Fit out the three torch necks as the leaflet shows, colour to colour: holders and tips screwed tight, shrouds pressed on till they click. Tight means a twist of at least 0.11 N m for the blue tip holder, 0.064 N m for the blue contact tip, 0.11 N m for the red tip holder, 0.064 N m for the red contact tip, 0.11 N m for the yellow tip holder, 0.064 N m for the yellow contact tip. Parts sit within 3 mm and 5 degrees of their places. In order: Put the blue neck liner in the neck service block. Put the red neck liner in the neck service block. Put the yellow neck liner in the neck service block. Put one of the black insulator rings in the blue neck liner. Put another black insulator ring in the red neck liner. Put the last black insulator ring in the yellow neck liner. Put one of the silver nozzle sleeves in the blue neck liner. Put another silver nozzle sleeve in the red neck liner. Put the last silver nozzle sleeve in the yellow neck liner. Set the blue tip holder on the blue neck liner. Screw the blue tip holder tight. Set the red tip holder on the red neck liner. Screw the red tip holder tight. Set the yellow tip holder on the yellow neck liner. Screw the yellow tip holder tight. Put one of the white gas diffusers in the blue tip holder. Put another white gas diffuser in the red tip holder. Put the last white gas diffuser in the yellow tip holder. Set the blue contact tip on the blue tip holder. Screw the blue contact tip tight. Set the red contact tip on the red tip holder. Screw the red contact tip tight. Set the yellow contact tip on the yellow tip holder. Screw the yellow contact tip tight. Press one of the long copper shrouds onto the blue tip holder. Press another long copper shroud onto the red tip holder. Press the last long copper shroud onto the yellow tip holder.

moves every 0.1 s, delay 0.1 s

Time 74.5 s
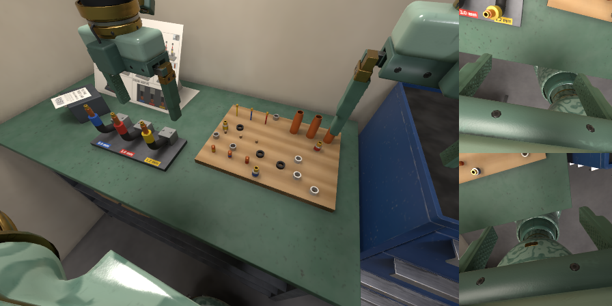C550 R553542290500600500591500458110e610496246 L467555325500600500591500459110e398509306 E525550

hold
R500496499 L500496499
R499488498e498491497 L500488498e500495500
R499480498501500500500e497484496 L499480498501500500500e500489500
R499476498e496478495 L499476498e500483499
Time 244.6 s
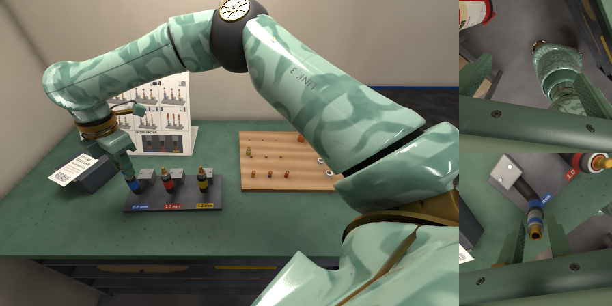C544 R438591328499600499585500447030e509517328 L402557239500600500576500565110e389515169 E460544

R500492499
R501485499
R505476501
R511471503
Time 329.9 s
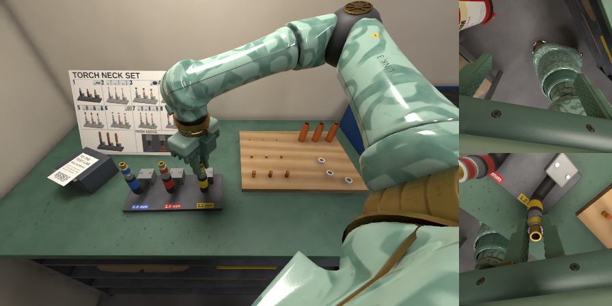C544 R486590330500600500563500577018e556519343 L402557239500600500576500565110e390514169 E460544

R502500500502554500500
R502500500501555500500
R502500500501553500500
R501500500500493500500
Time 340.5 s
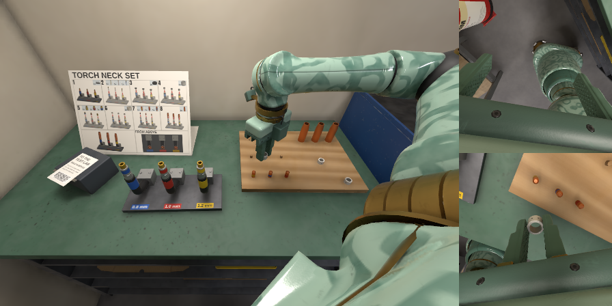C544 R525590343501600500575500566020e599533331 L402557239500600500576500565110e390514169 E460544

R446482492499495502500e449469519
R446482492500495501500e448471515
R446482492501494501500e446475511
R445486492500494501500
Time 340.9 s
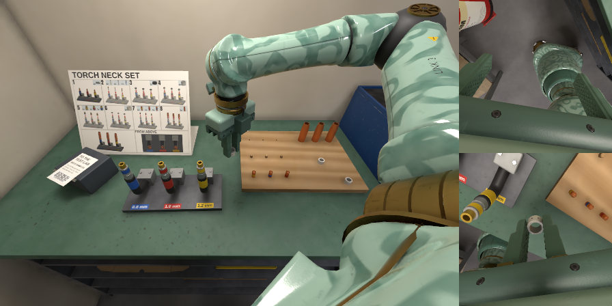C544 R505583339500600499570500571020e577520339 L402557239500600500576500565110e390514169 E460544

R445488492500494501500
R444493491500495501500
R444496491500494502500
R443497491500494502500
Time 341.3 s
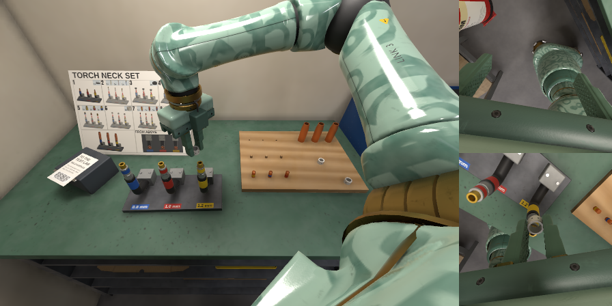C544 R480579335500600499563501577020e554514342 L402557239500600500576500565110e390514169 E460544

R443497492501495501500
R443498492501496501500
R444498492
R449498492
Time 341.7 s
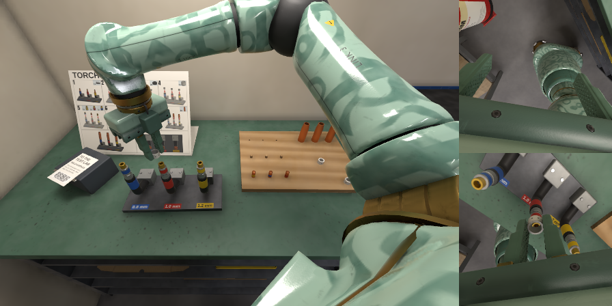C544 R459578331500600499558501581020e531514338 L402557239500600500576500565110e390514169 E460544

R456500493
R468503496
R479505498
R490503500
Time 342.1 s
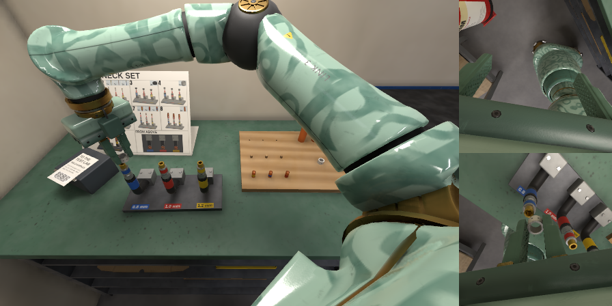C544 R441579328500600499558501582020e514517332 L402557239500600500576500565110e390514169 E460544

hold
hold
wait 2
R500501499
R500503499
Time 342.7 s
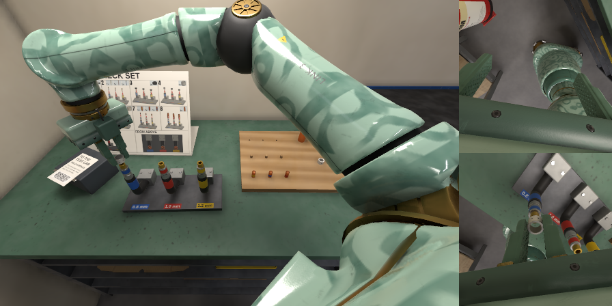C544 R439580328499600499558501582020e512518330 L402557239500600500576500565110e390514169 E460544

R500505499
R500504500
R500503500
hold
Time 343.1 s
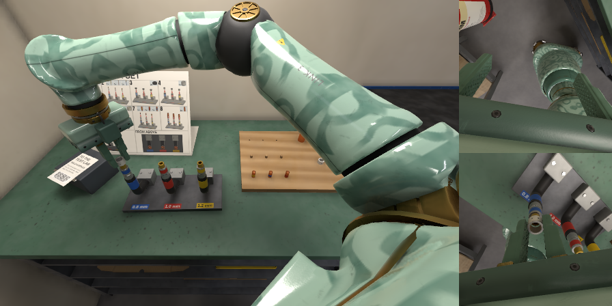C544 R438582328499600499558501582020e511519331 L402557239500600500576500565110e390514169 E460544

hold
R500500499
R500501499
hold
hold
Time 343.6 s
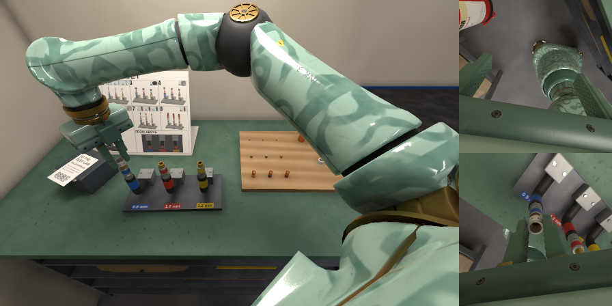C544 R438582328499600499558501582020e511519331 L402557239500600500576500565110e390514169 E460544

R501500500
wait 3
R500501499
R500503499
R500505500
R501505500
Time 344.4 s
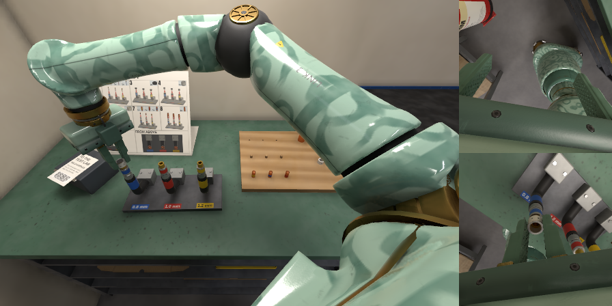C544 R438583328499600499558501582020e511520331 L402557239500600500576500565110e390514169 E460544

R501504500
R501502500
R500501500
hold
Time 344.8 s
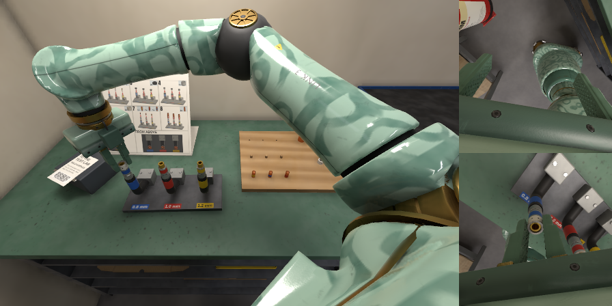C544 R438585328499600499558501582020e511521331 L402557239500600500576500565110e390514169 E460544

hold
R500500500500500500511
hold
hold
hold
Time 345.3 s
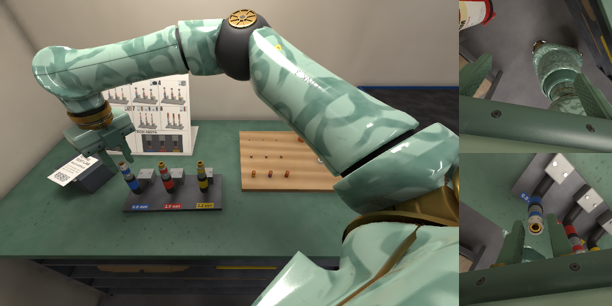C544 R438585328499600499558501582031e511521331 L402557239500600500576500565110e390514169 E460544

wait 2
R501493499
R503486500
R513481503
R526482506
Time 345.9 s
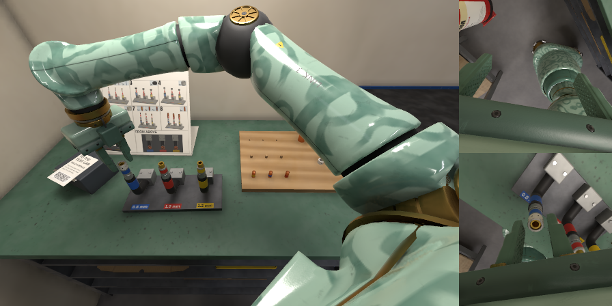C544 R439582328499600499558501582031e512519331 L402557239500600500576500565110e390514169 E460544

R540489510500501500500
R550498513500502500500
R554502514500504500500e553494517
R555503513499505499500e551496513
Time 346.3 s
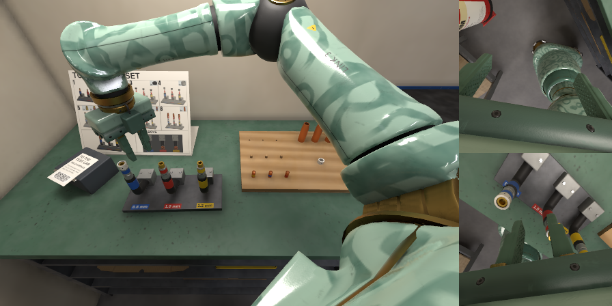C544 R453578332498600500559501581031e526515337 L402557239500600500576500565110e390514169 E460544

R556503513499506499500e552499510
R556503514500506499503e552502507
R555503514500505499500e553505504
R555505513499505499500e552506500
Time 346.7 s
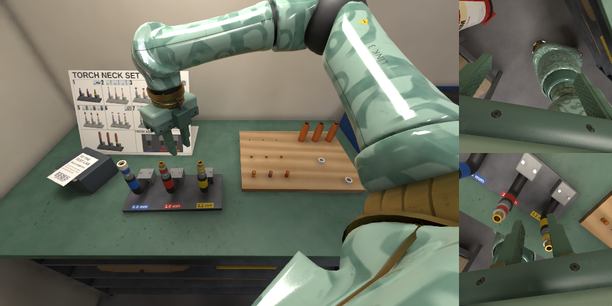C544 R476579338498600500565501576034e549514342 L402557239500600500576500565110e390514169 E460544

R555510513499506499500e553512498
R554514513500506499500
R553517513500506499500
R552519513500505498500
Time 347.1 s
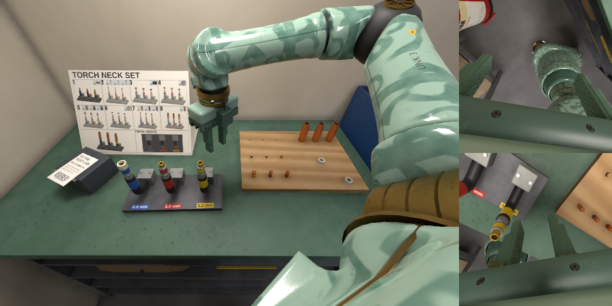C544 R495582343498600499570502571034e571519341 L402557239500600500576500565110e390514169 E460544

R551519513500505498500
R552519513500506499500
R553518512500506499500
R553518512500506499500
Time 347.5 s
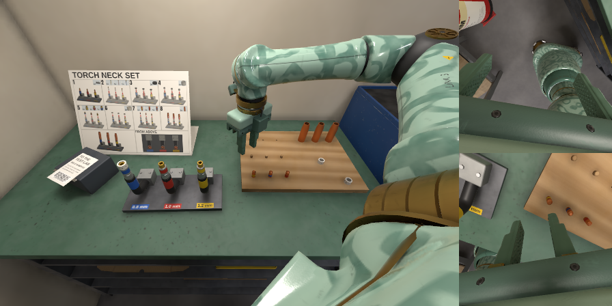C544 R519590350499600500576501565034e591529335 L402557239500600500576500565110e390514169 E460544

R552519513500505499500
R552519513500505499500
R552518513500506499500
R552519513500506499500
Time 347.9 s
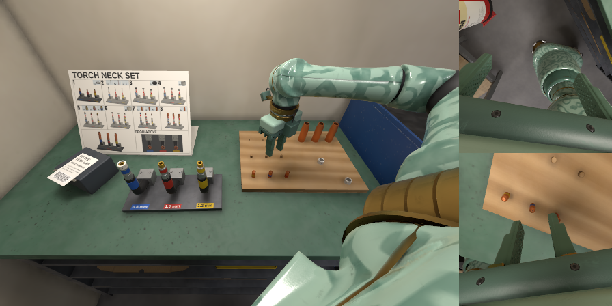C544 R540598356499600500581501559034e607540325 L402557239500600500576500565110e390514169 E460544

R552519513500506499500e522522471
R552518513500505499500
R551518513500504499500
R551518513
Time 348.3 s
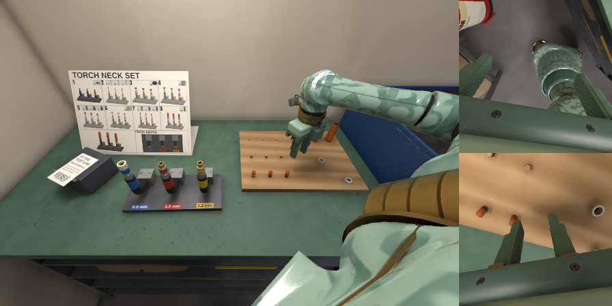C544 R559605361499600500585501552034e616549313 L402557239500600500576500565110e390514169 E460544

R547518512e509512482
R540516510e506512486
R529513507e503510491
R518510504
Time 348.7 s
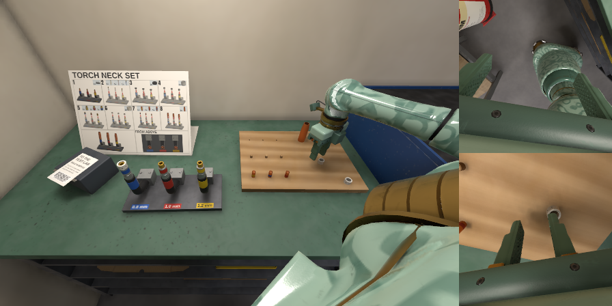C544 R581613366499600500587501550034e620554306 L402557239500600500576500565110e390514169 E460544

R509505502
hold
hold
R500500500
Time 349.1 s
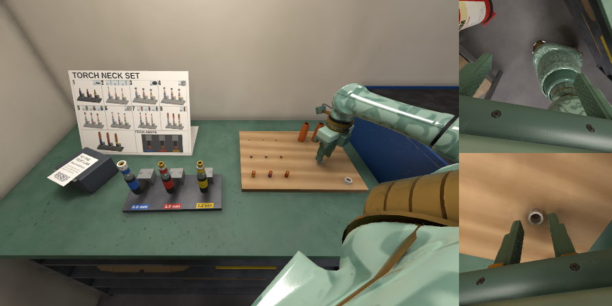C544 R586616368500600500587500550034e621555304 L402557239500600500576500565110e390514169 E460544

hold
hold
R500502500
R500504500
R500508500
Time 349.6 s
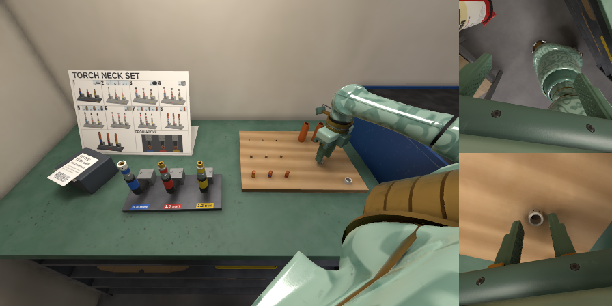C544 R586617368500600500587500550034e621555304 L402557239500600500576500565110e390514169 E460544

R501511500
R501510500e500495502
R500506500e501493501
R500503499
